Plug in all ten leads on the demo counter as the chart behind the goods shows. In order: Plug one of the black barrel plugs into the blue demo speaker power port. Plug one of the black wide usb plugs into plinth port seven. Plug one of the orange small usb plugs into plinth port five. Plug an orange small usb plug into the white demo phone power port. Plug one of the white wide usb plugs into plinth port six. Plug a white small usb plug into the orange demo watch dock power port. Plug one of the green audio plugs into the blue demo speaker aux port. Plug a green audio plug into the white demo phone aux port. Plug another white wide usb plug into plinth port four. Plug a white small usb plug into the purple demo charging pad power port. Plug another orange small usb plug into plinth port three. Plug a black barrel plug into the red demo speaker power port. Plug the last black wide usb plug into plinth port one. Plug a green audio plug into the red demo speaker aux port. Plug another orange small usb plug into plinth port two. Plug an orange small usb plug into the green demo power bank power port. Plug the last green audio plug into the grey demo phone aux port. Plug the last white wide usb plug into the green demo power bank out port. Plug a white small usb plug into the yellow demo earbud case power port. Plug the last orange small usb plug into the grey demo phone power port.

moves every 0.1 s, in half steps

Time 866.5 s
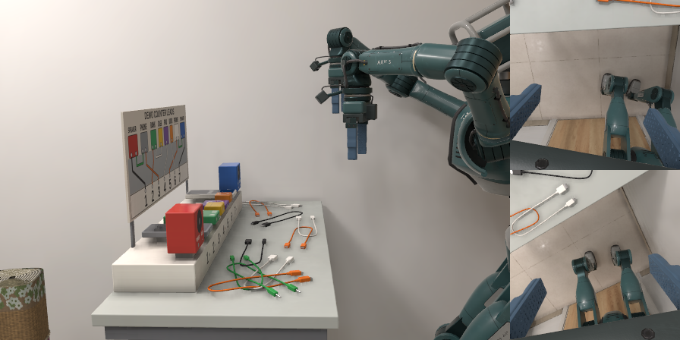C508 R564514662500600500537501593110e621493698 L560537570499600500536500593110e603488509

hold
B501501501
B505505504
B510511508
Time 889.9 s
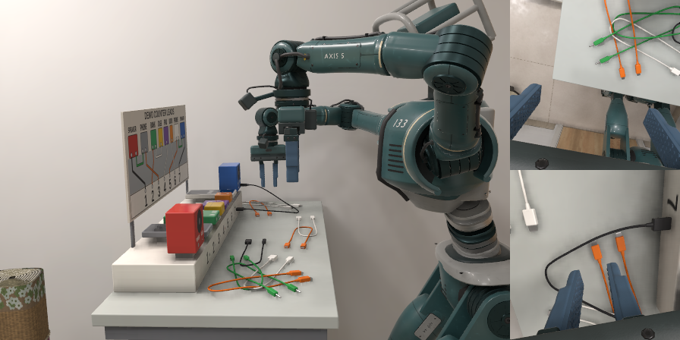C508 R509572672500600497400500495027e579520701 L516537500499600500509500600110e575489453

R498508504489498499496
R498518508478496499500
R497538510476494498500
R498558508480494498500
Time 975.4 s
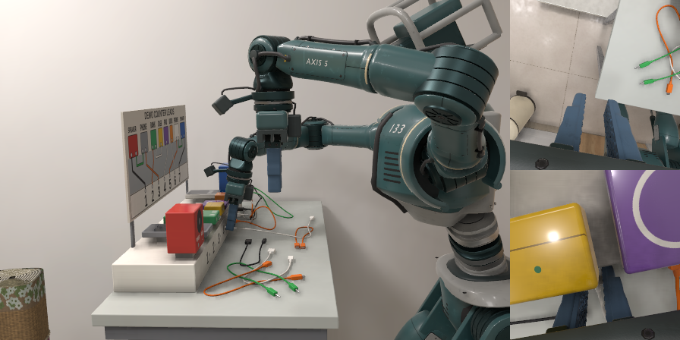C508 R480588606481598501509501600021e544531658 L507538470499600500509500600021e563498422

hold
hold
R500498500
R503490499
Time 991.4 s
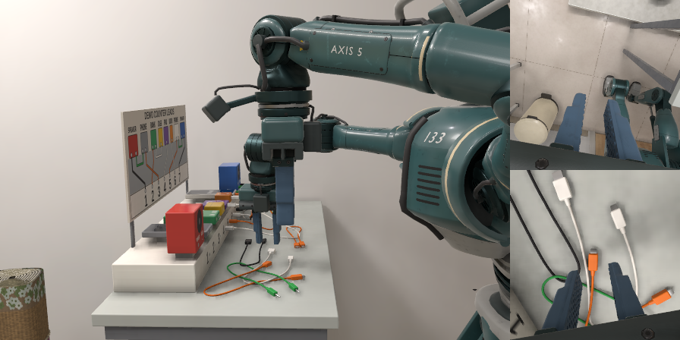C508 R505583545504599514596500472030e544526601 L508538415499600500509500600021e565498367

R504556493512498495500
R502548496508498498500
R500536500
R500526500
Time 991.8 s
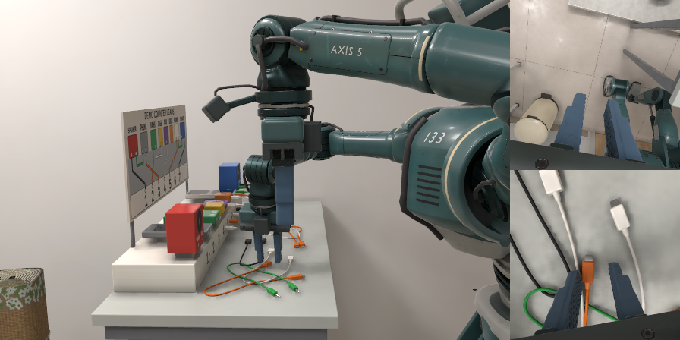C508 R505593544505598519596500473030e541531598 L508538415499600500509500600021e565498367

R500514500
R502510501
R502508501
R502508501
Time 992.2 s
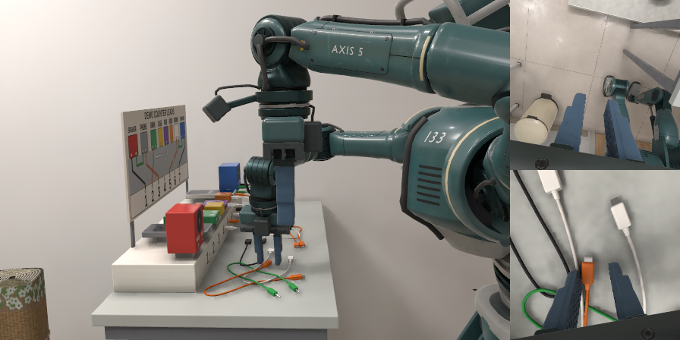C508 R505593544504598519596501472030e541531598 L508538415499600500509500600021e565498367

hold
hold
hold
hold
hold
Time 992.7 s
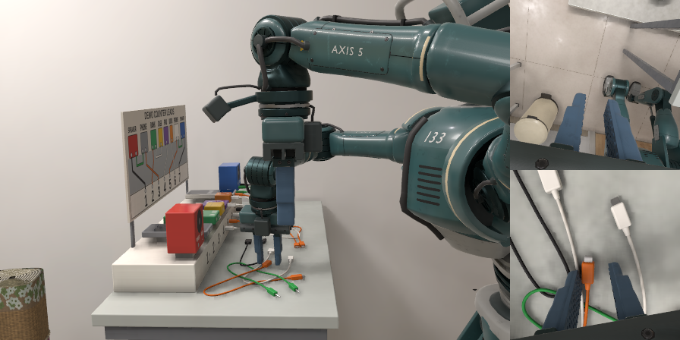C508 R505593544504598519596501472030e541531598 L508538415499600500509500600021e565498367

R501502503
R501498503
R500498504
hold
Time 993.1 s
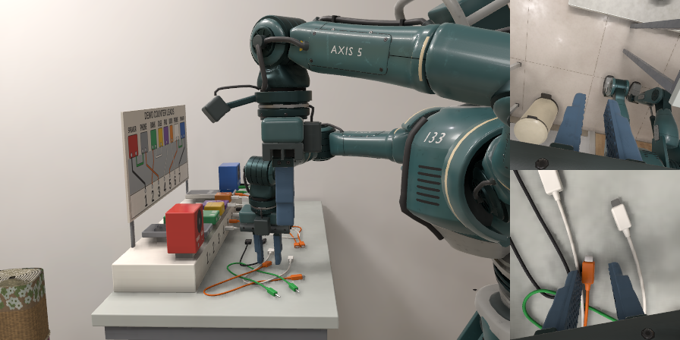C508 R505593545505598519596501473030e541531598 L508538415499600500509500600021e565498367

R498502504
R499506502
R500508500
R500510500
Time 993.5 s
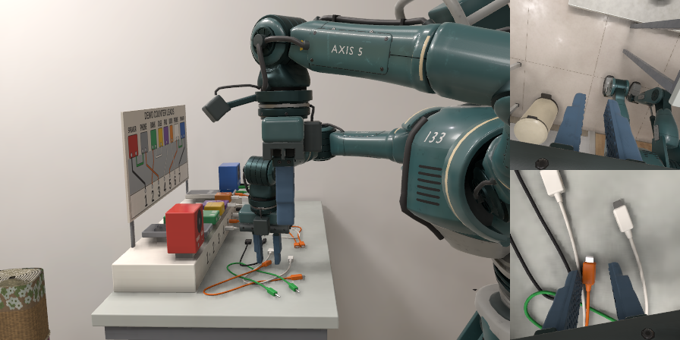C508 R505593545505598519596501472030e541531598 L508538415499600500509500600021e565498367

Re498498499
hold
R504508500
hold
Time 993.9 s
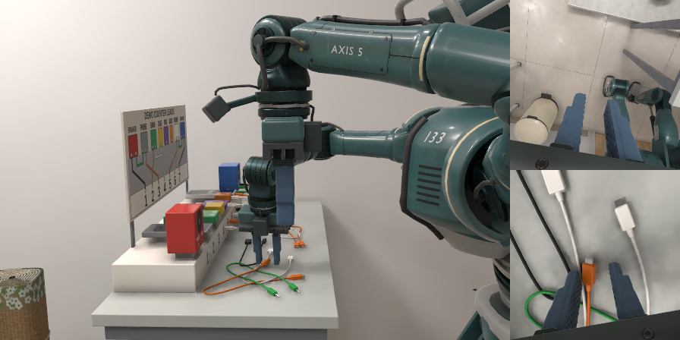C508 R505593545504598519596501472030e541531598 L508538415499600500509500600021e565498367

hold
hold
R502502501
R502496501
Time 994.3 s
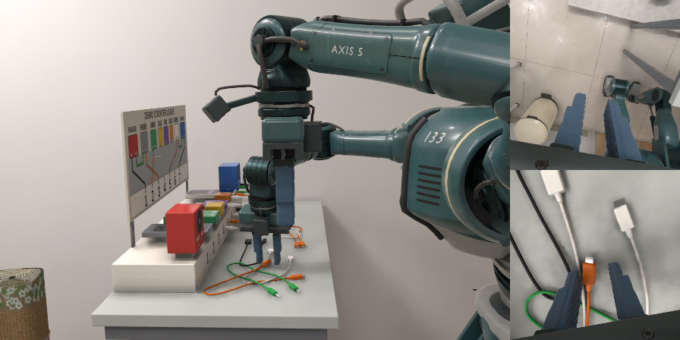C508 R505593545504598519596501472030e541531598 L508538415499600500509500600021e565498367

R500490500
R498488499
hold
R500498500
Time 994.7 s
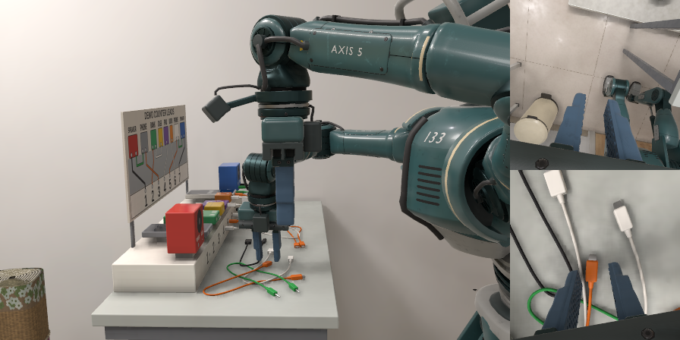C508 R505591545505598519596500472030e541530598 L508538415499600500509500600021e565498367

hold
hold
R499506502
R499514502
R500514500
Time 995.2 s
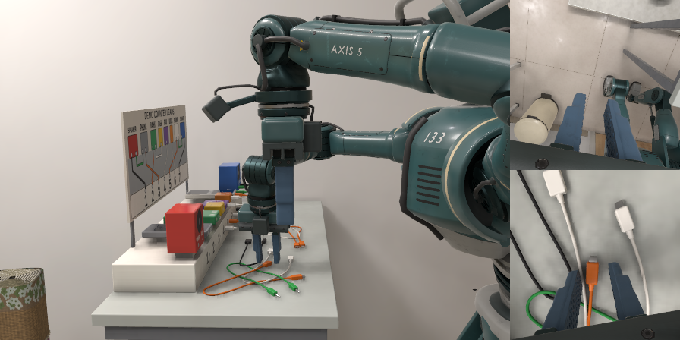C508 R505593545505598519596500472030e541531598 L508538415499600500509500600021e565498367

R500510500
R500506500
hold
hold
R500502500500500500470
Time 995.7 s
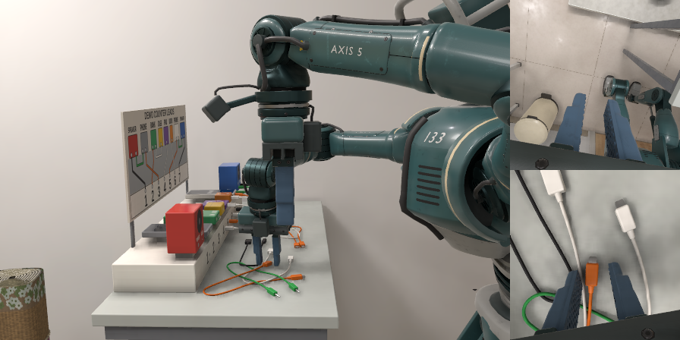C508 R505594545505598519596500472030e541531598 L508538415499600500509500600021e565498367

R500504500
hold
hold
hold
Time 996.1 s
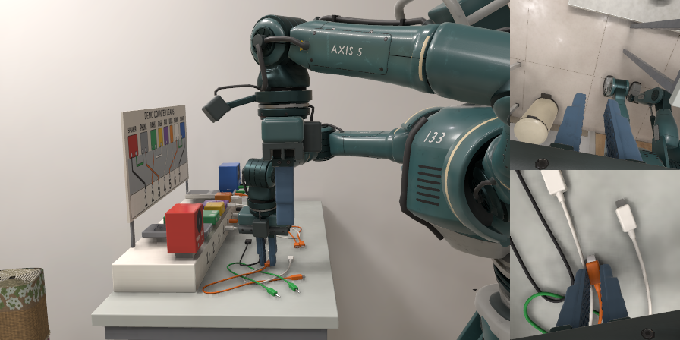C508 R504594545505598519596501472012e541531598 L508538415499600500509500600021e565498367

hold
R500488500500496500500
R498470504500490500500
R490452518500476500500
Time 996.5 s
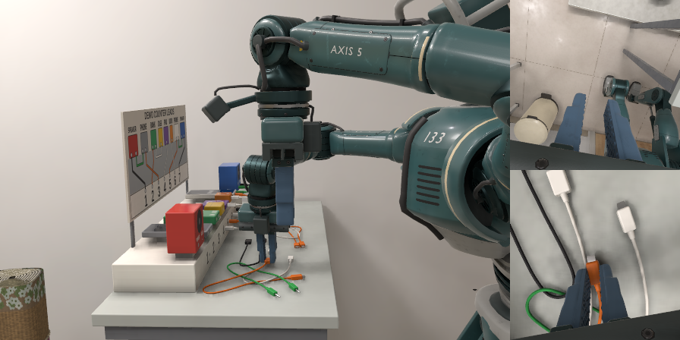C508 R504591546504598519597501476012e541530598 L508538415499600500509500600021e565498367

R483444532500460500500
R478456540501448498500
R473476545501444498500e523482521
R472490548500442500500
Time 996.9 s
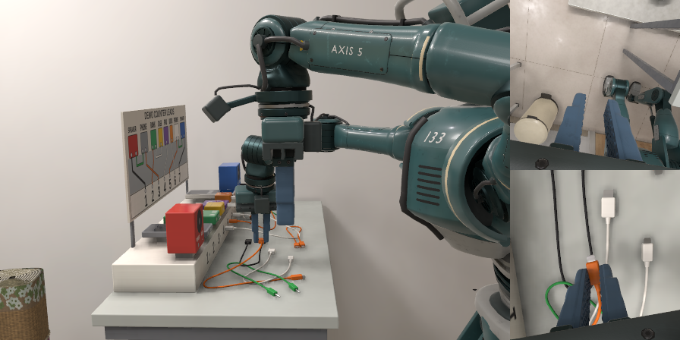C508 R500582554498598519599500512012e546526603 L508538415499600500509500600021e565498367

R473496549500442500500
R473500549502442501500
R472500546502440501500
R472500546500440500500
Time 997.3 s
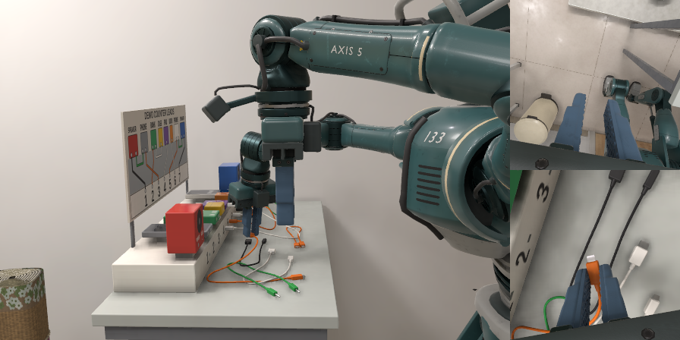C508 R494582565489598517584500554012e553526609 L508538415499600500509500600021e565498367

R474500547500442500500
R474500547500442500500
R474500547500442500500e525496516
R472502546500442500500
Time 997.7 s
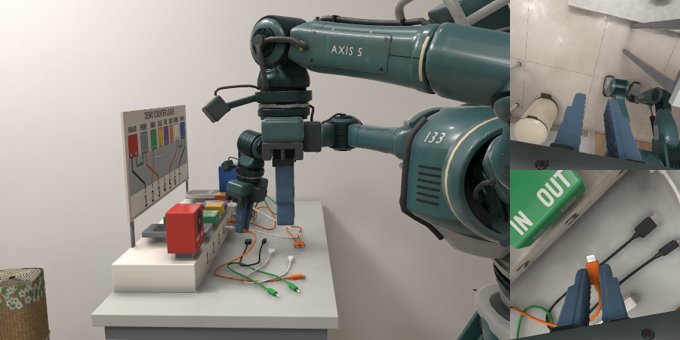C508 R488582575483598510553501585012e559527613 L508538415499600500509500600021e565498367

R473506545501442503500
R475514541501446503500
R478522536500454500500
R483524523500472500500
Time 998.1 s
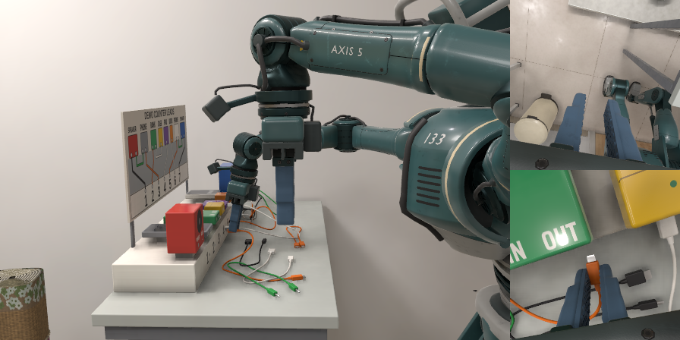C508 R483585584479598502516501599012e562529615 L508538415499600500509500600021e565498367

R490522510500486500500
R496514503
hold
R500500500
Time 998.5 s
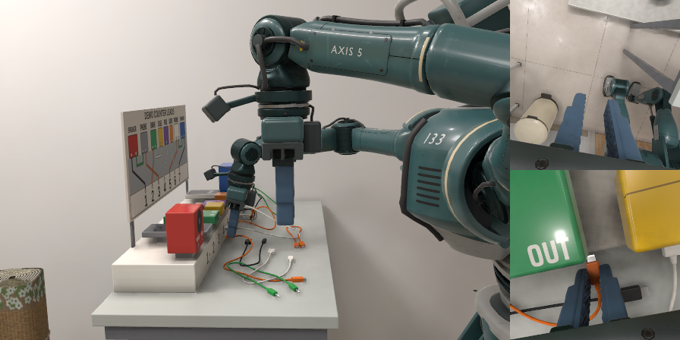C508 R482588586479598501510501600012e562530615 L508538415499600500509500600021e565498367

hold
hold
hold
hold
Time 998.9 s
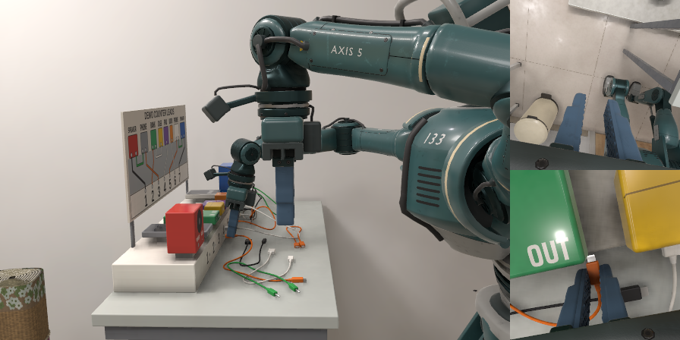C508 R482588586479598501510501600012e562530615 L508538415499600500509500600021e565498367

R497498501
R493498501
R491498500
R490500501
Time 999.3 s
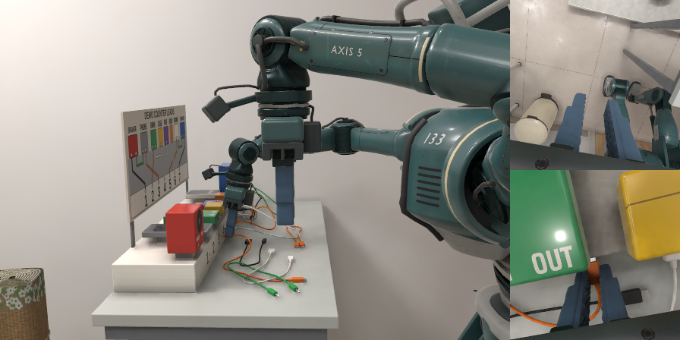C508 R480588586480598501510501600012e561530614 L508538415499600500509500600021e565498367

R488500500
R488498500
R486500501
R481500501
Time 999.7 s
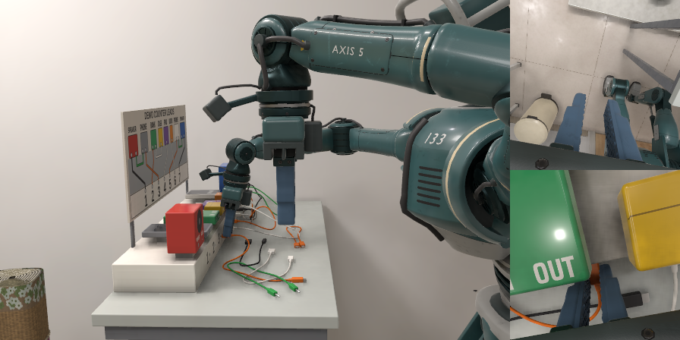C508 R479588586481598501510501600012e559530613 L509538415499600500509500600021e565498367

R480500503
R480500503
R476500503502500505500
R497500501501500503500
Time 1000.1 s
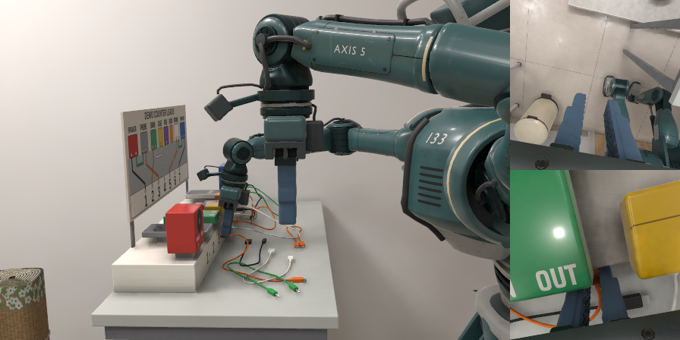C508 R478588586482598501510500600012e557530612 L509537415499600500509500600021e565498367

hold
hold
hold
hold
hold
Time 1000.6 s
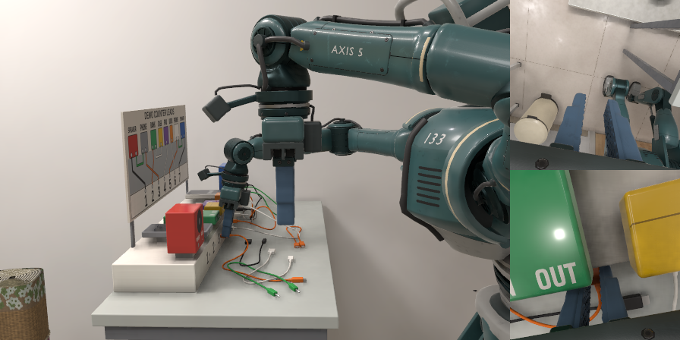C508 R478588586481598501510501600012e558530613 L508538415499600500509500600021e565498367

R497500501500500504500
R500500500
R500498500501500503500
hold
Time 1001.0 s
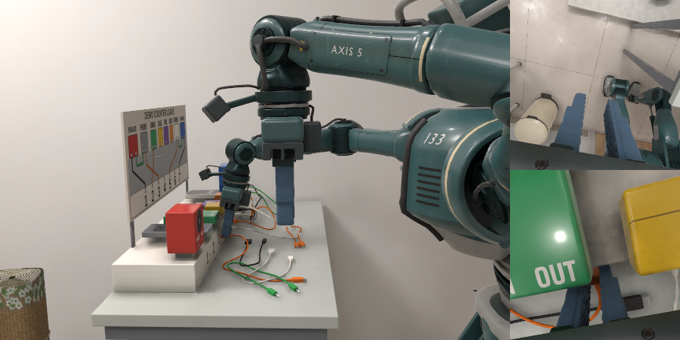C508 R478588586479598501510501600012e559530613 L508538415499600500509500600021e565498367

hold
R500498500500500500515
R500498500500500500511
hold
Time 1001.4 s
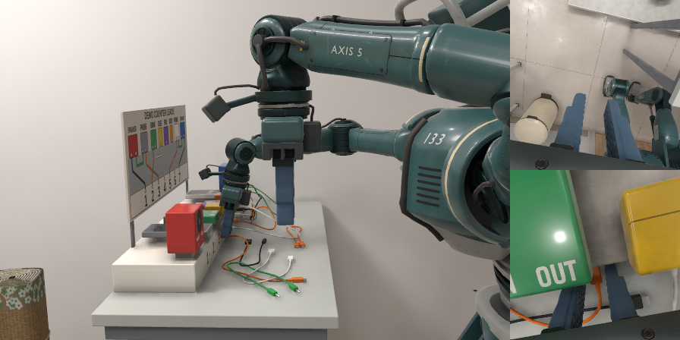C508 R478587586479598501510501600023e559530613 L508538415499600500509500600021e565498367

hold
R502496501
R504488500
R507472499
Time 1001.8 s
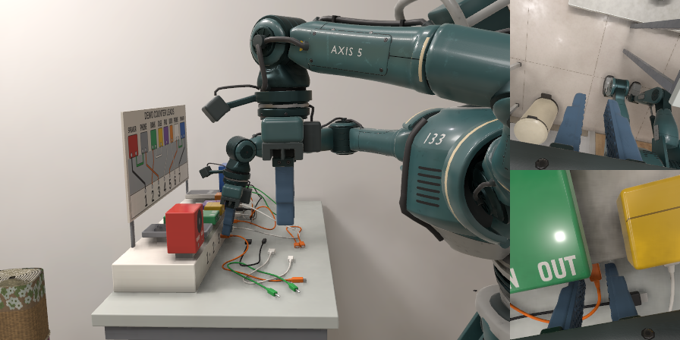C508 R479585586480598501509501600023e559530613 L508538415499600500509500600021e565498367

R507452499500502500500
R515444501499516497500
R527446505498538495500
R533460511499554493500
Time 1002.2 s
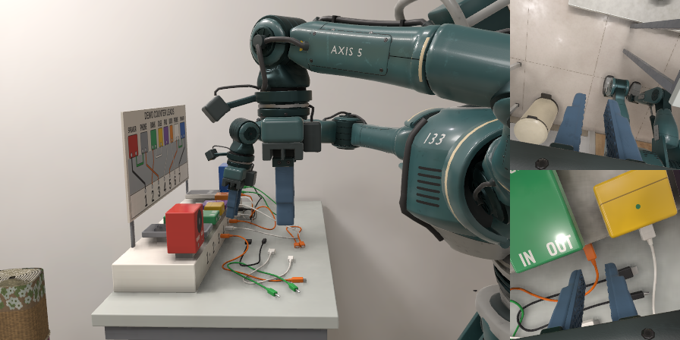C508 R484574587482598504528501596023e561526614 L508538415499600500509500600021e565498367

R534478514498564492500e511482504
R535492515497570494500e509492505
R536498513497570494500e512496507
R536502513494570494500
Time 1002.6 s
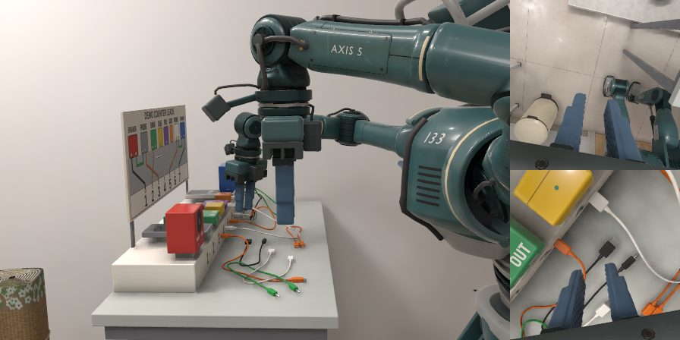C508 R491572590491599509572501569023e564524616 L508538415499600500509500600021e565498367

R534502512494570494500
R533500511493570496500
R533500511493570496500
R533500511492564498500
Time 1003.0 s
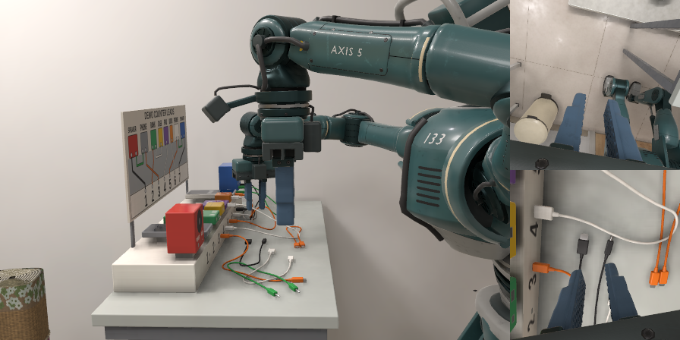C508 R499572592498600506597501523023e568525618 L508538415499600500509500600021e565498367

R527500508494558499500
R521500507496546500500
R514500503496530500500
R508500502498516499500
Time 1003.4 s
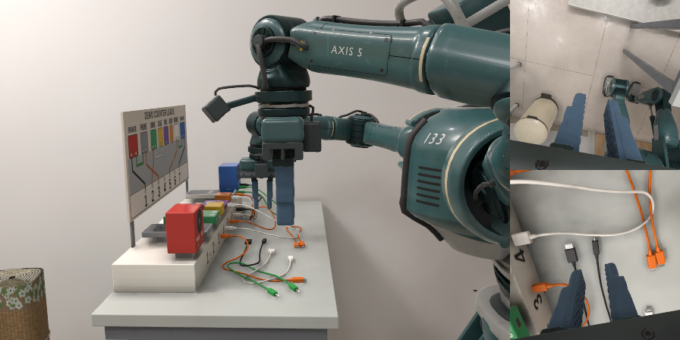C508 R503572593499600502600501493023e572526619 L508538415499600500509500600021e565498367

hold
hold
hold
R500514500504502500497e498492499 Le499490497
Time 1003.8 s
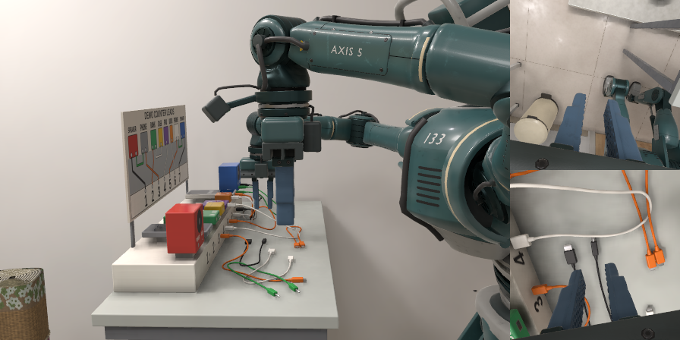C508 R503572593500600503600501491023e572526620 L508538415499600500509500600021e565498367

R500532500509506500500
R500548500514510499500
R500560500517512498500
R498560499516510500500
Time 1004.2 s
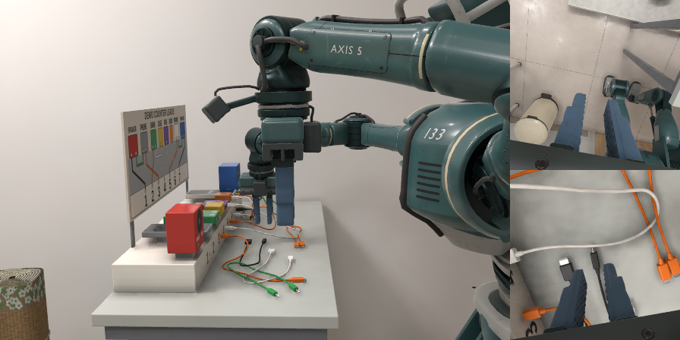C508 R503584593502599514599501484020e570527619 L508538415499600500509500600021e564497367

R498558499512506500500
R501550498507504499500
R500538500503502499500
R500524500
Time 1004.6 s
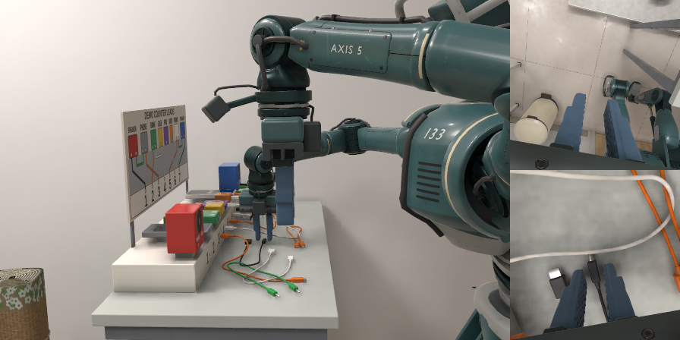C508 R503594593503598519598501481020e567530618 L508538415499600500509500600021e564497367

R500516500
hold
hold
hold
R500500500500500500480
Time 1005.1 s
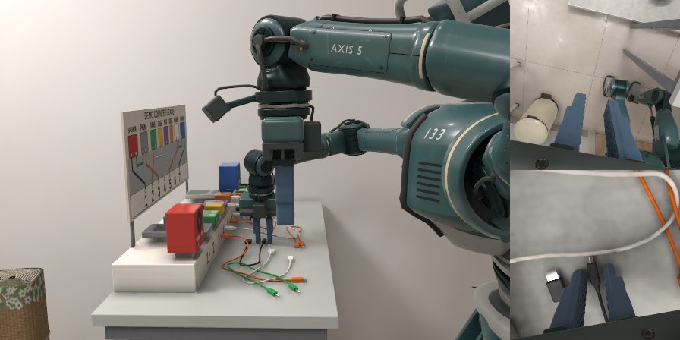C508 R503595593503598519598501481020e567531618 L508538415499600500509500600021e564497367

hold
hold
hold
hold
hold
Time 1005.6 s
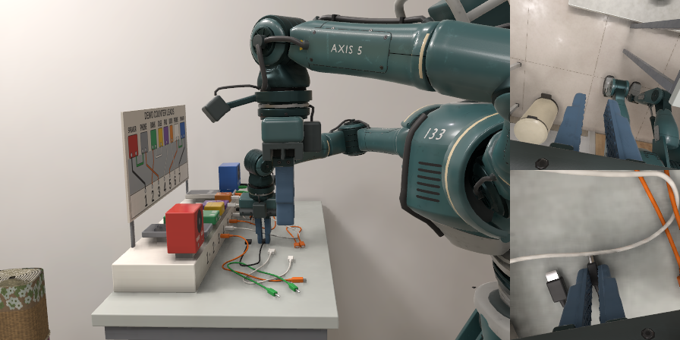C508 R503595593503598519598501481009e567531618 L508538415499600500509500600021e564497367

R500486496
R499468490500498500500
R497438489500492500500e497474496
R496416486500482500500
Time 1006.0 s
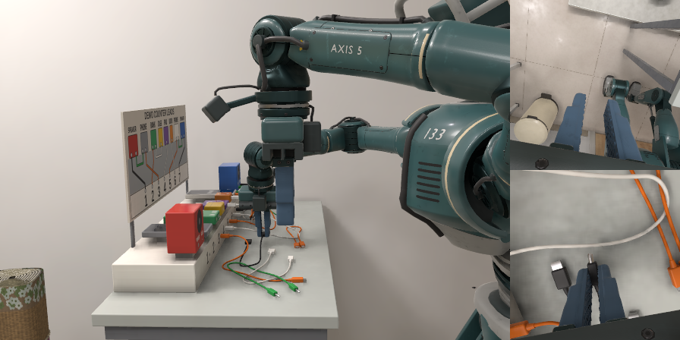C508 R503588592502598519599501484009e567528617 L508538415499600500509500600021e564497367

R489414469500466500500
R480430448501454498500
R471460423501446498500
R466484407500440500500
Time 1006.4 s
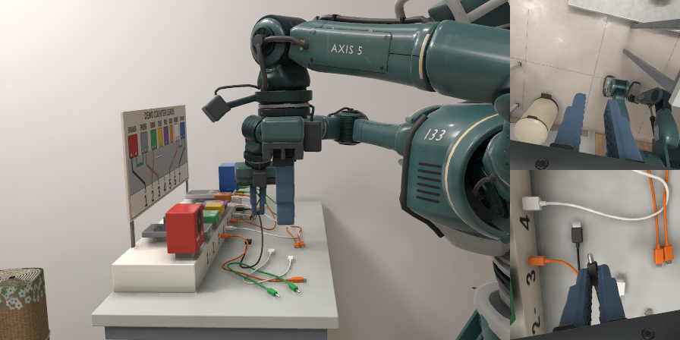C508 R499573581496598519599501516009e561523614 L508538415499600500509500600021e564497367

R465498401500440500500e442488460
R464502399499440502500
R465504397499440502500
R465506397498440499500
